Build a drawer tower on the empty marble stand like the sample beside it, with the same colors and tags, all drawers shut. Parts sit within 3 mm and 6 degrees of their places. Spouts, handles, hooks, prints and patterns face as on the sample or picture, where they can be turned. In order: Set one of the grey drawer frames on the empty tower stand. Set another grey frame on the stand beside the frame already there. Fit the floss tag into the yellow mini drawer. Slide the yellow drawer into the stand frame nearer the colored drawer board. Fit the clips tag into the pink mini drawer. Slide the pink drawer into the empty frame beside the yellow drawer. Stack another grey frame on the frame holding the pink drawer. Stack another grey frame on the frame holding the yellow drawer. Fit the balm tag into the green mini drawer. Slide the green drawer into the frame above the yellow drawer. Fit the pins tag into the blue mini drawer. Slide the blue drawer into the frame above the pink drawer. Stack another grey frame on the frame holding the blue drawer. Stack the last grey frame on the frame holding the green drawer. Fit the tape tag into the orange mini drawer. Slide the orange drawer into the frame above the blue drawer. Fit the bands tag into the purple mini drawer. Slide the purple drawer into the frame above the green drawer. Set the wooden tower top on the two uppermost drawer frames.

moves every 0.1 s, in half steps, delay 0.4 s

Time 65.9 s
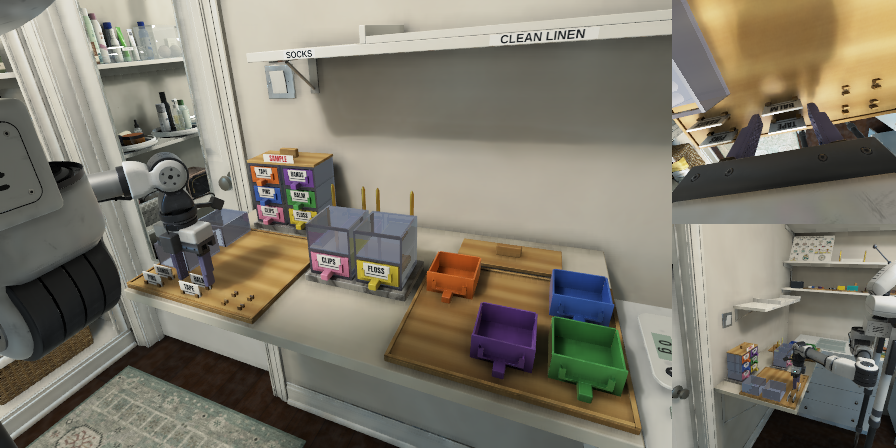C525 R419605421501600501589500455053e344546368

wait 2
R500488500
R504478499
R518476491
R539482482
R565482471
R587480460e535494557
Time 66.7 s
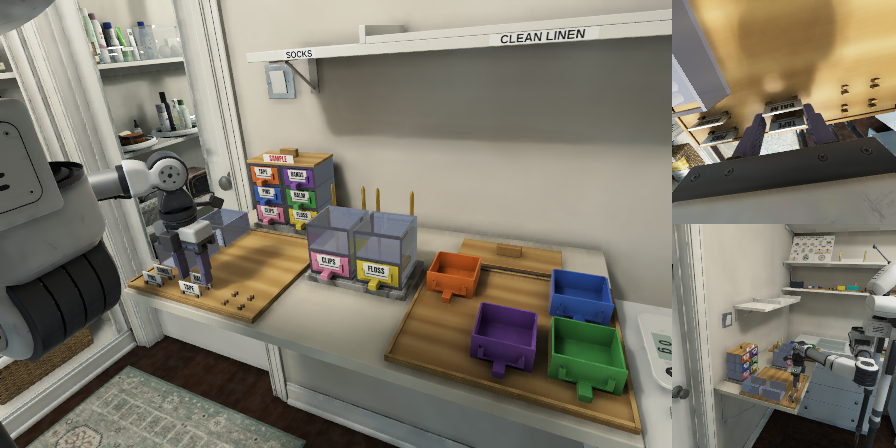C525 R419603421501600501589500455053e344546368

R599480452
R603482451
R603484451
R605484451
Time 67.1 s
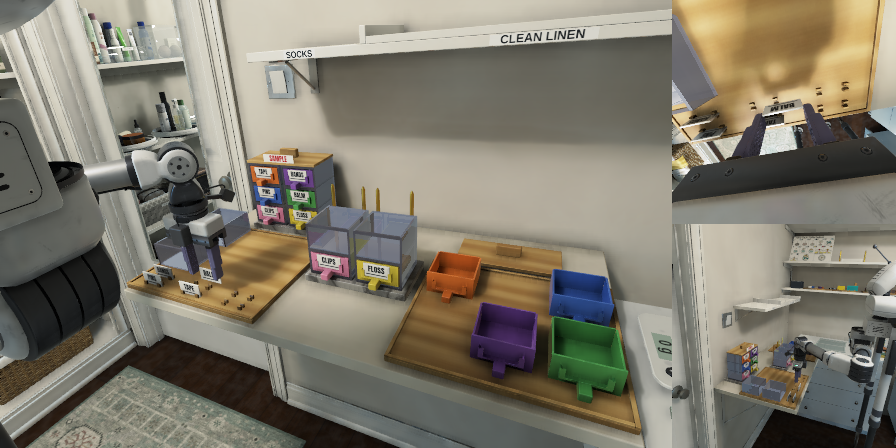C525 R429599416500600501589500455053e346543373

R603482451
R603482451
R603484449
R605486449
